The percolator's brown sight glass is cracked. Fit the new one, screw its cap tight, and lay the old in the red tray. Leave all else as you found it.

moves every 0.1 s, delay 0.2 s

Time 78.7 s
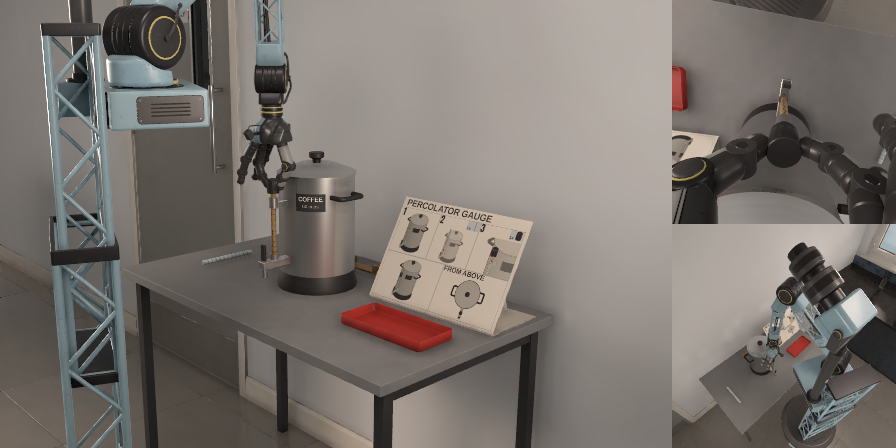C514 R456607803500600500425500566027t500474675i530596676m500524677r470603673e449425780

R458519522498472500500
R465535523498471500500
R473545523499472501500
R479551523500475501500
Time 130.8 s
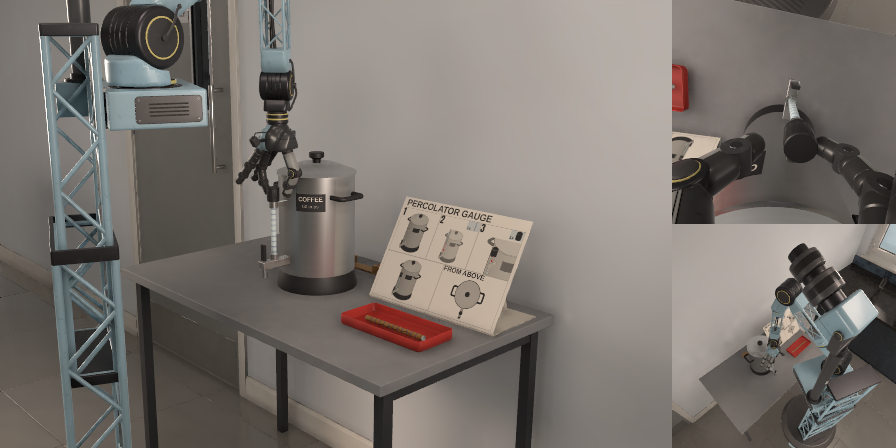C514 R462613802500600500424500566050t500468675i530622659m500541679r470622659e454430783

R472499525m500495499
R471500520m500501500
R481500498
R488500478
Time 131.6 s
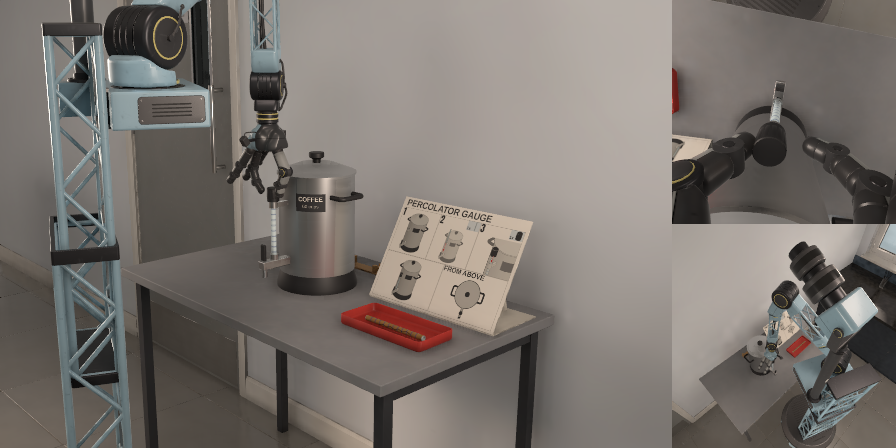C514 R451613804500600500425500566048t500458677i530622659m500530678r470622659e446430788

R527501482t500507499
R529500491t500501500
R521500505t500498500
R517500515
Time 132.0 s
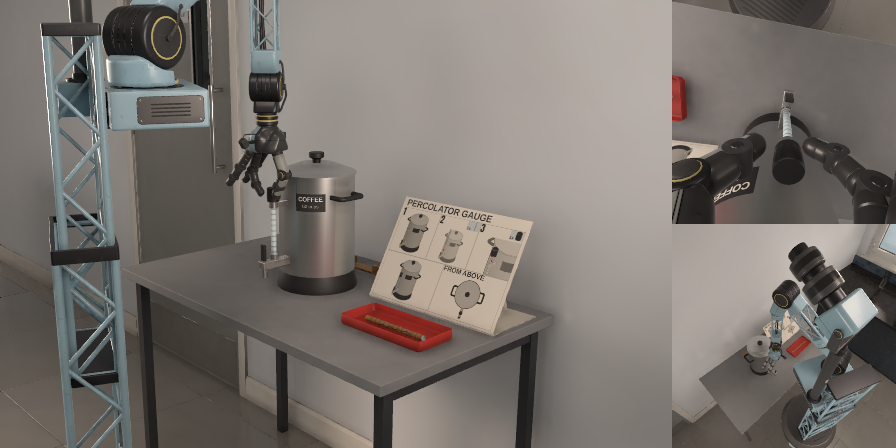C514 R455613797500600500425500566037t500470675i530622659m500530678r470622659e447430787

R524501518
R524501515m500489499e511505497
R498500516m500487498
R467500518m500488498
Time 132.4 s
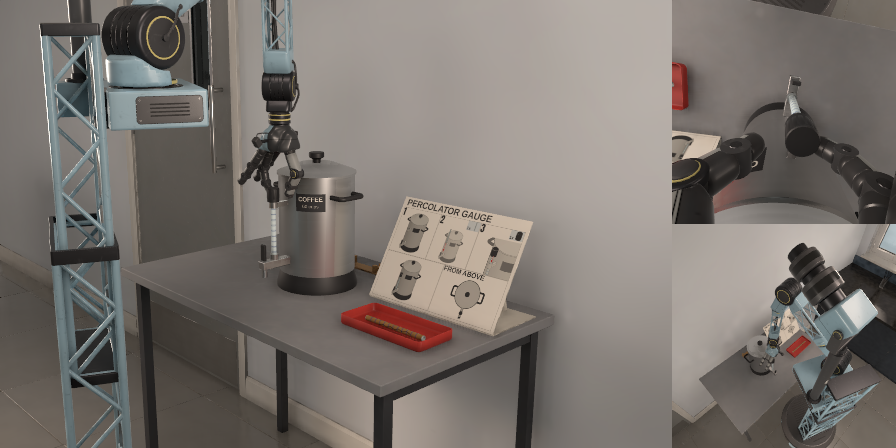C514 R463613803500600500425500566048t500468676i530622659m500539679r470622659e455431782

R462500508m500498500
R475500492m500503500
R477501483t500507499m500504501
R474500486t500511499
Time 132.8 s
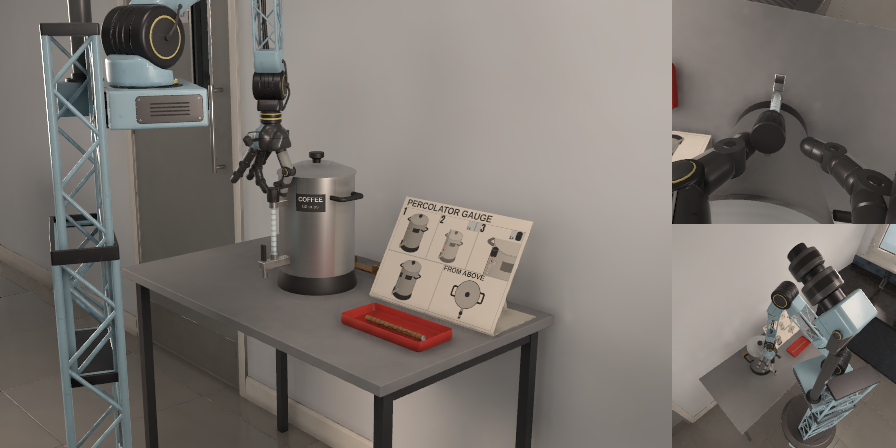C514 R455613807500600500425500566045t500459677i530622659m500527678r470622659e448431788

R481500495t500512498
R493500499t500511498
Rt500507499
hold
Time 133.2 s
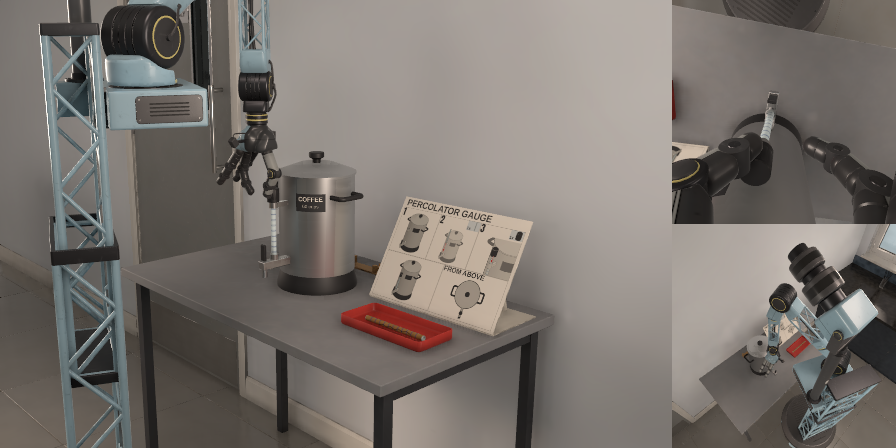C514 R446614803500600500425500566040t500467676i530622659m500530678r470622659e441430791

R503500499
R521500491t500501500
R539499483t500499500
R538499493
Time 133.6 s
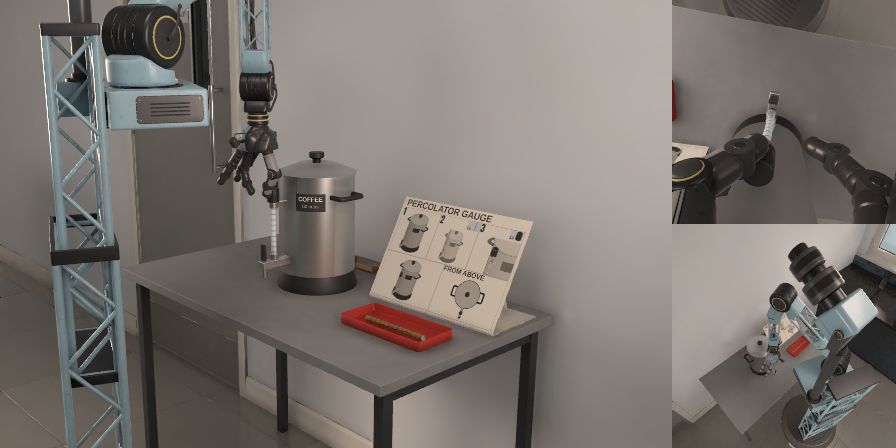C514 R447614802500600500425500566035t500472675i530622659m500530678r470622659e442430790

R524500507t500496501
R522501516t500496501m500491499
R521502515m500486498
R498501516m500485497
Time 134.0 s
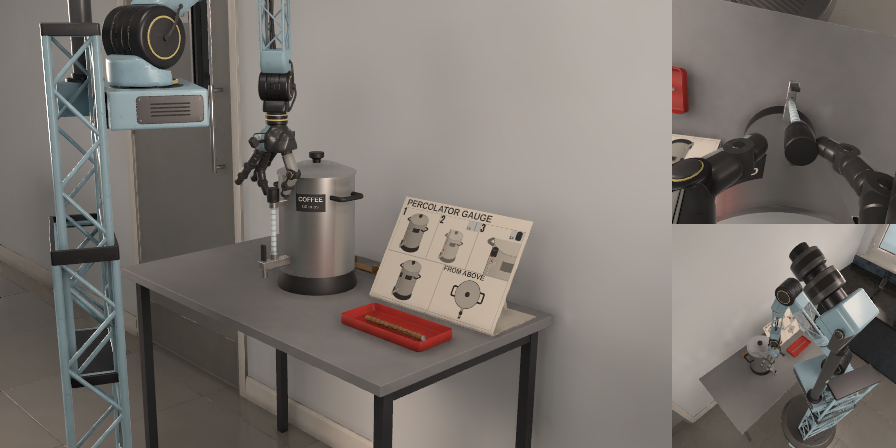C514 R460613801499600500425499566048t500470676i530622659m500541680r470622659e453430783

R468499518m500489497
R462499508t500499500m500499500
R474500492m500504501
R477501482
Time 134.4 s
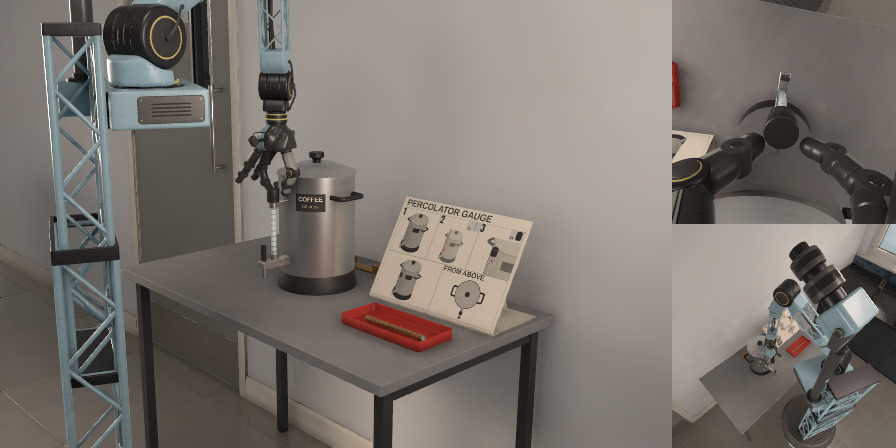C514 R456613808500600500425500566037t500465677i530622659m500526677r470622659e451431786

R477501483t500511498
R501501484t500512498
R530500482t500510498
R537500491t500505499
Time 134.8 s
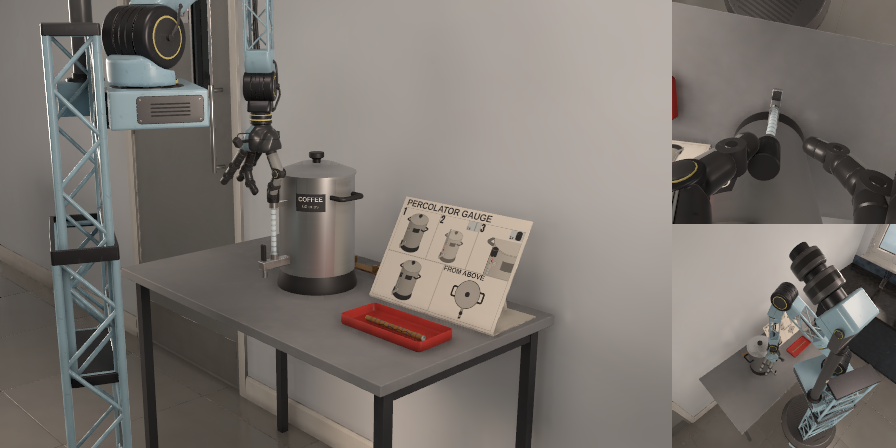C514 R449613802500600500425500566045t500462677i530622659m500530678r470622659e443430790

R526500506t500499500
R523500517t500497501m500492499
R524502518m500486498
R510501516m500486498
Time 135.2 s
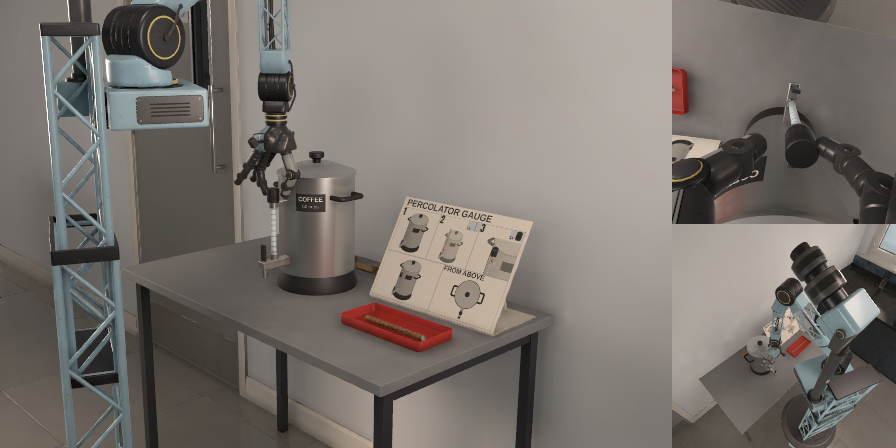C514 R460613801499600500425499566049t500470675i530622659m500542680r470622659e453430784

R488499515500498500500m500490498
R475499503500487499500m500499500
R477500488500474499500m500503501
R487500485500468500500m500504501
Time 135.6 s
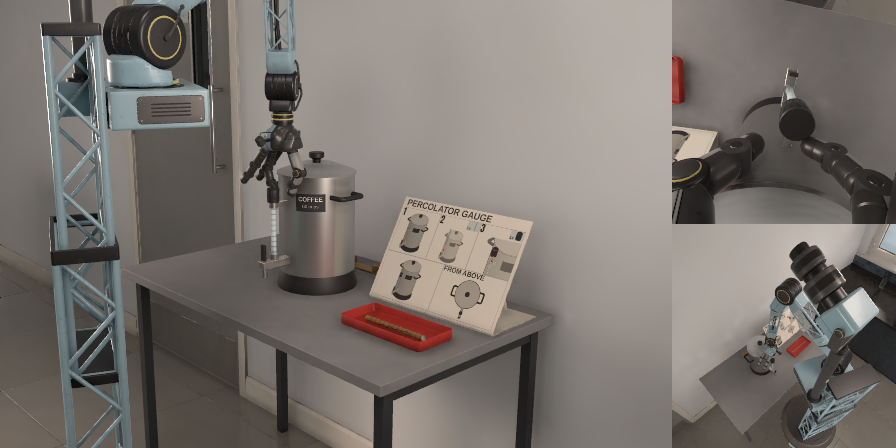C514 R463613807499600500424500565036t500468676i530622659m500527677r470622659e455432784

R496499492501468501500t500502500i500502498m500499500r500502498
R499500500500480501500t500505500m500495500
R500501501500493500500t500505500
R500500500t500505500i500503497m500495500r500503497
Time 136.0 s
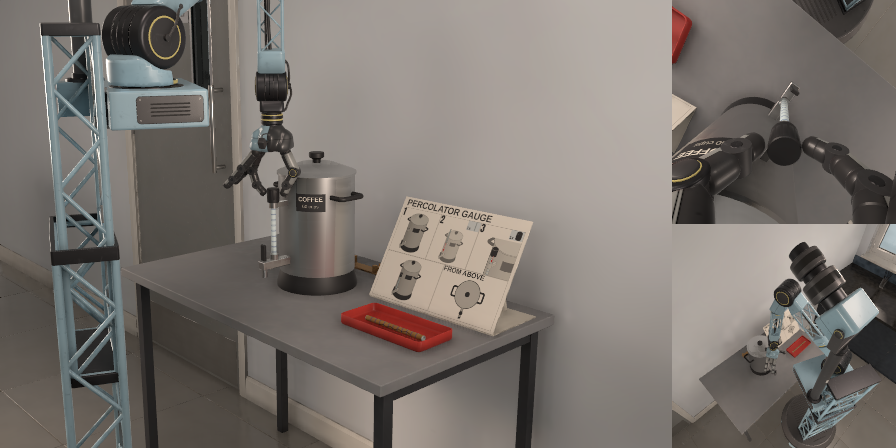C514 R456613803500600500403500524037t500469676i530622660m500529678r470622660e451431785

Rt500504499i500503497m500493498r500503497
Rt500513495i500499500m500480492r500499500
Rt500521492i500496503m500468486r500496503
Rt500520492i500494505r500494505
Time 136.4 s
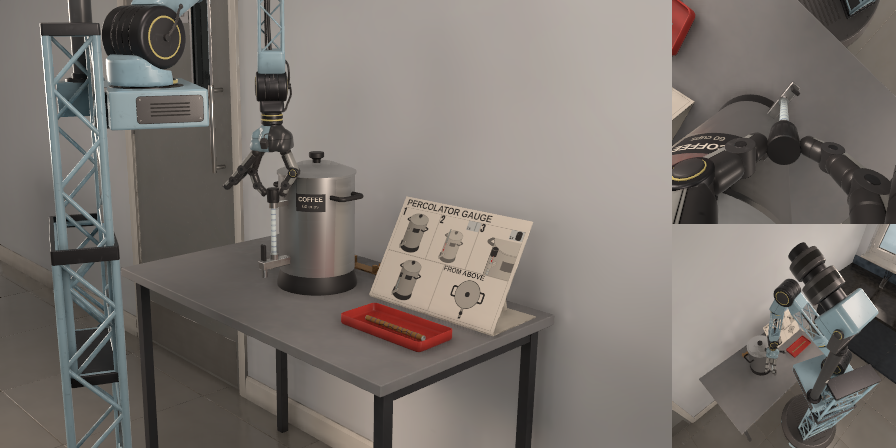C514 R456614803500600500402500522031t500472676i530621660m500526678r470621660e452431785

Rt500522491i500495504m500466485r500495504
Ri500496503m500467485r500496503
Rt500522492
Ri500497502r500497502
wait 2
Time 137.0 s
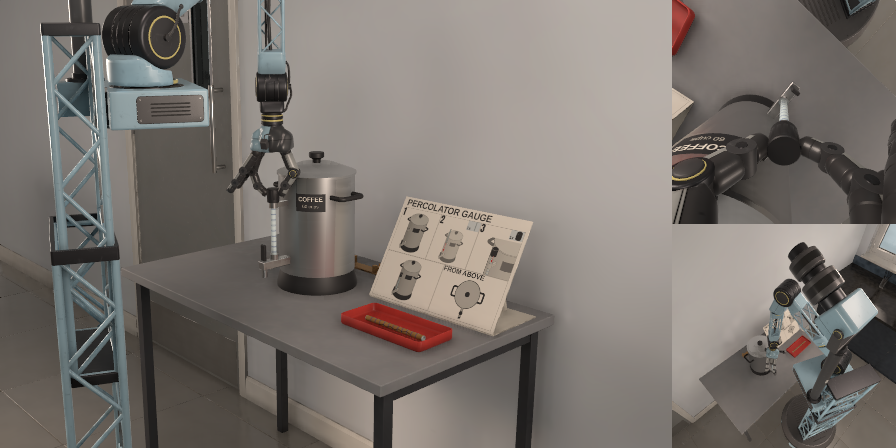C514 R456614803500600500402500522027t500474675i530611668m500524677r470611668e452431785

R500498499
Rt500521492i500499501r500499501
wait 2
R500498499500508500500
R500498499500515500500i500501499m500468486r500501499
R500498499500518500500
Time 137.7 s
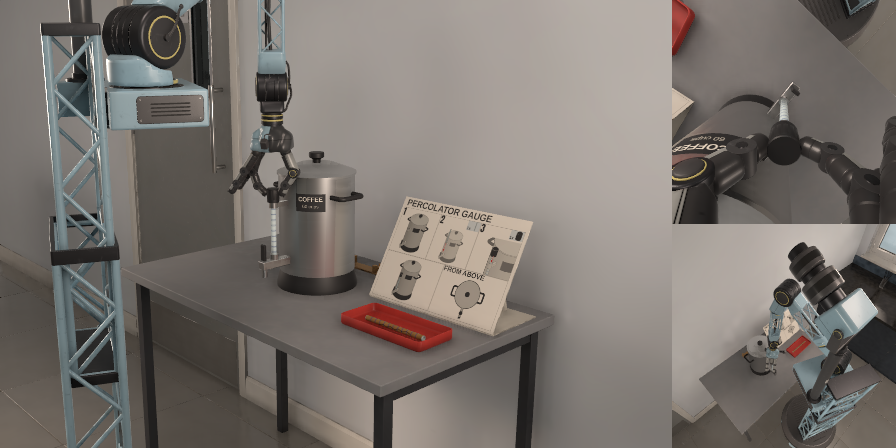C514 R456614803500600500402500521027t500474675i530607671m500524678r470607671e452431785

R500498499500518500500
R500498499500518500500
R500498499499518500500
R500498499499518499500
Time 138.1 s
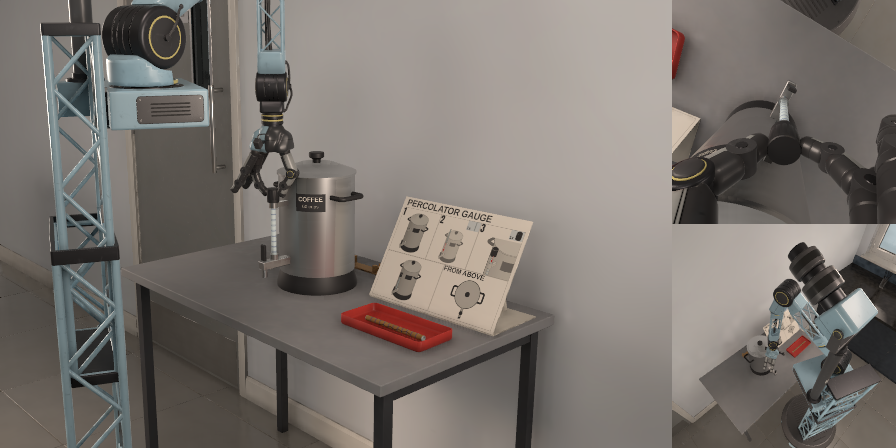C514 R456614803499600500410499544027t500474675i530603673m500524678r470603673e451431785

R500498499500518499500
R500498499500518500500
R500498498500519500500
R500499499500519500500
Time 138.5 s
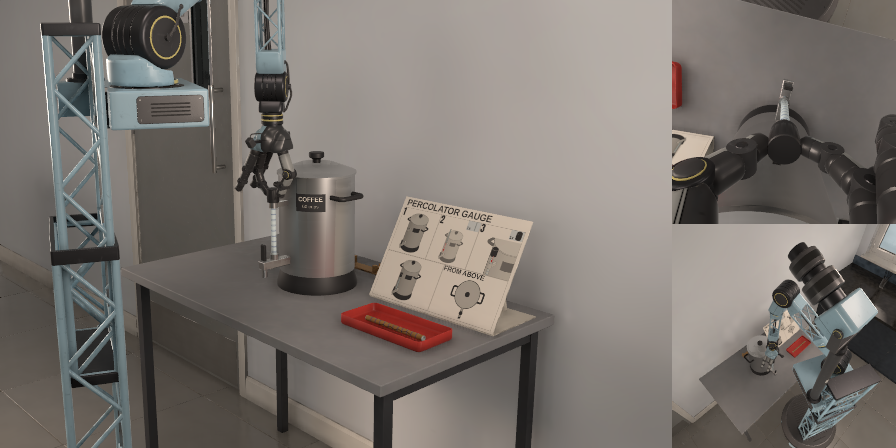C514 R457614803500600500424500565027t500474675i530603674m500524677r470603674e450431786

R500499499500517500500t500519493m500469487
R500499499500511500500t500518493m500470488
Rm500471488
R500500499500498500500
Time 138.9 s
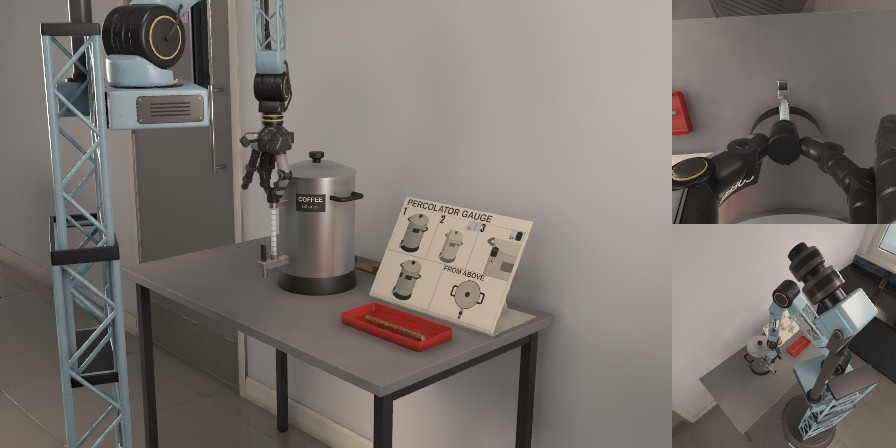C514 R456614803499600500443500582027t500474675i530603674m500524677r470603674e450431786

hold
hold
hold
hold
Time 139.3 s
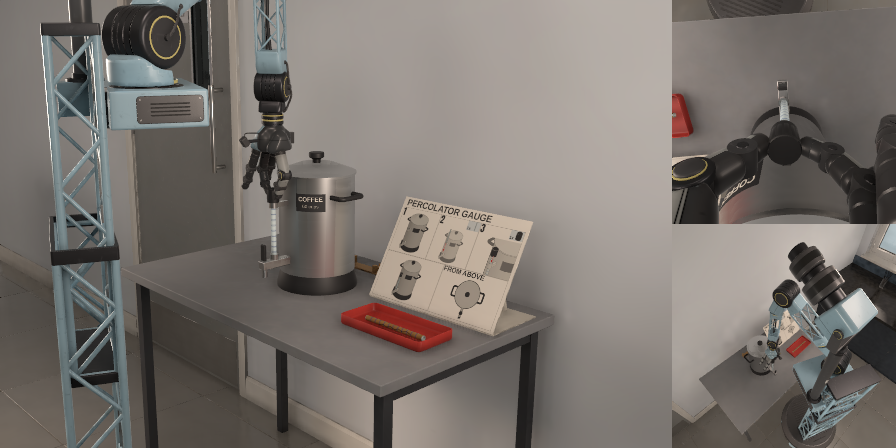C514 R456614803499600500443499582027t500475675i530603674m500524678r470603674e450431786

R500499500t500510497i500503498m500483495r500503498
R500498500t500501500i500501500m500498500r500501500
Rt500499500m500501500
hold
R500499500t500500499i500500501m500500499r500500501
R500497500t500499499i500498501m500500499r500498501
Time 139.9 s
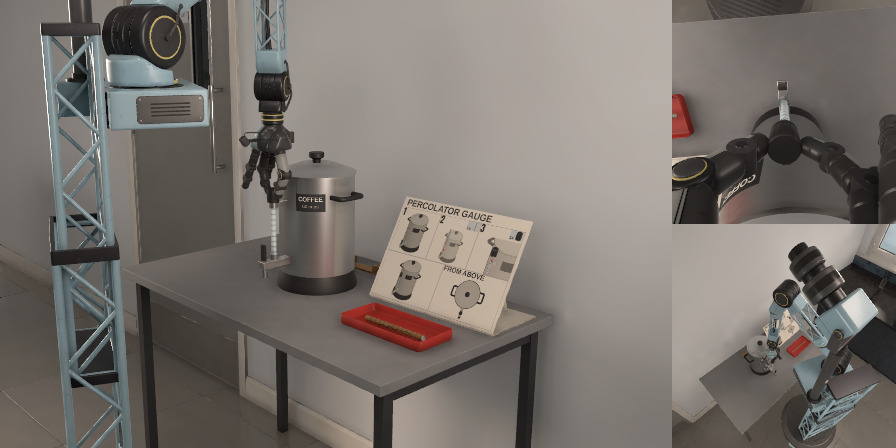C514 R456613803499600500443499582030t500473676i530602674m500526678r470603674e450430786

R500484499t500496500i500502499m500504500r500502499
R499470499t500491500i500508495m500508500r500508495
R497461497t500488500i500517489m500511500r500517489
R496457496t500488500i500512492m500511500r500512492
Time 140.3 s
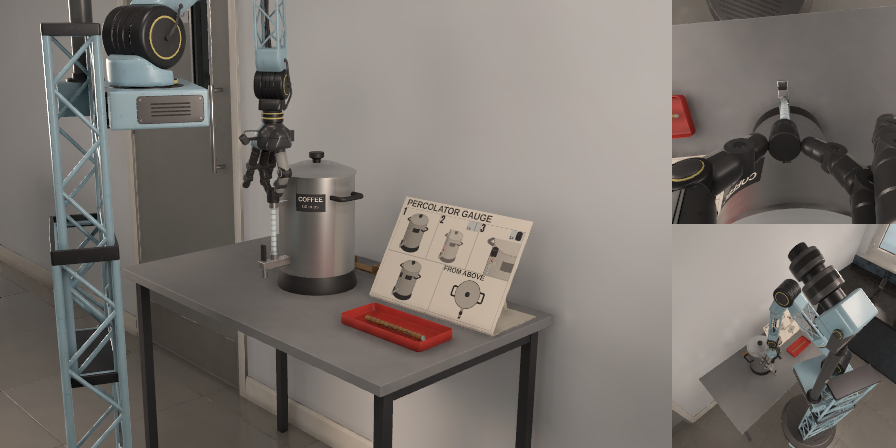C514 R457611803499600500444500583034t500471675i530600675m500528678r470600675e449428784

R495456496t500488500i500514489m500511500r500514489
R494457495t500491500i500509492m500508500r500509492
R494464494i500507494r500507494
R495473495i500505495r500505495
